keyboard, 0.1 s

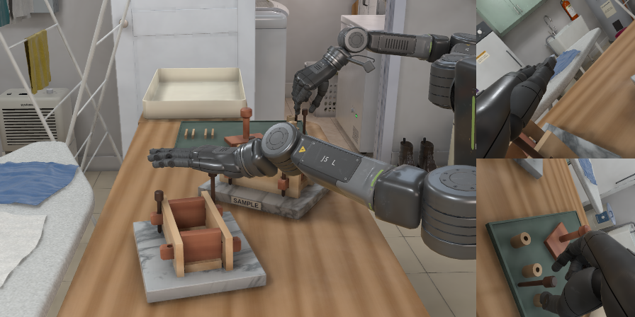R 181 418 1498, -21 95 24, -84 -5 -54, 18, tips 15 24 124, 15 71 126, 6 43 74, -10 40 66, -21 39 59. L -78 432 976, -43 87 22, 78 48 -39, 29, tips 55 -104 74, 26 -141 101, 4 -155 100, -17 -145 97, -40 -123 85. Base. Camera 506, 0 35 94, 100 0 0

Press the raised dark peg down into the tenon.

L> f2
